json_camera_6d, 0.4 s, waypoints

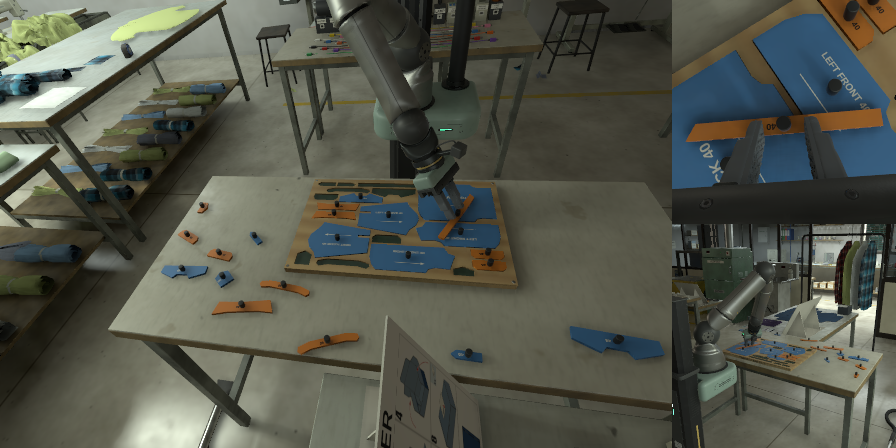R 280 -36 804, 53 79 31, -62 61 -49, 33. Base. Camera 616, -12 -70 -71
{"arm": {"position": [0.280, -0.036, 0.804], "rotation": [0.576, -0.065, -0.815, -0.624, 0.609, -0.490], "gripper": 0.033}, "base": [0.000, 0.000, 0.000]}

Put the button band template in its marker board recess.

{"arm": {"position": [0.285, -0.037, 0.794], "rotation": [0.749, 0.273, -0.603, -0.620, 0.609, -0.495], "gripper": 0.032}, "base": [0.000, 0.000, 0.000]}
